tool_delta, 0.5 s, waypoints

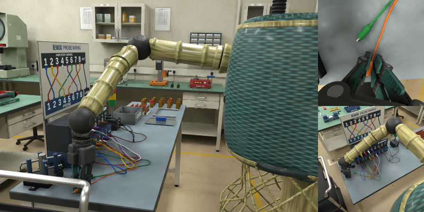R -258 473 791, -2 100 -5, 85 -1 -53, 12. Base. Camera 492, 1 22 97, 100 -3 0

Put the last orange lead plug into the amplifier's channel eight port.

R527517438501500510488 B500500500
